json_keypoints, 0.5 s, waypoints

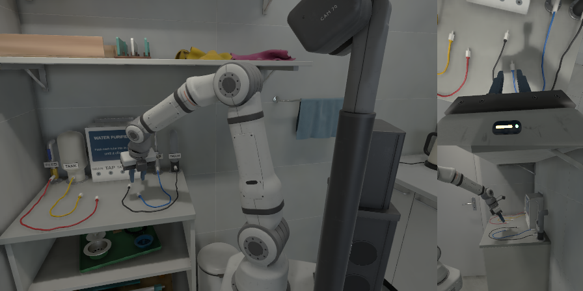R 537 -186 92, 30 -30 -90, -70 -72 0, 28. Base. Camera 45 600 488, 22 -93 -29, -97 -23 1
{"arm": {"points": [500.2, -150.1, 200.2, 553.5, -168.6, 91.6, 520.0, -203.1, 91.7]}, "base": [0.0, 0.0, 0.000]}

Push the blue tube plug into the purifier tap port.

{"arm": {"points": [503.1, -161.6, 147.7, 556.6, -179.4, 39.1, 523.6, -214.3, 39.2]}, "base": [-0.2, 0.0, 0.000]}
